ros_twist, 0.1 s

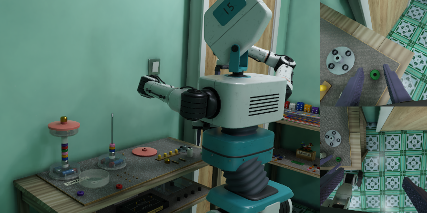R 420 -321 316, 0 0 -100, 0 -100 0, 128. L 377 -139 71, 39 -32 -87, -64 -77 0, 42. Base. Camera -855 1059 621, 78 -58 -21, -59 -81 3

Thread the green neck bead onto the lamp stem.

right_twist: {linear: {x: 0.000, y: 0.000, z: 0.000}, angular: {x: 0.00, y: 0.00, z: 0.00}}
right_gripper: {position: 0.128}
left_twist: {linear: {x: 0.002, y: -0.006, z: -0.006}, angular: {x: 0.00, y: 0.00, z: 0.00}}
left_gripper: {position: 0.042}
cmd_vel: {linear: {x: 0.000, y: 0.000}, angular: {z: 0.00}}
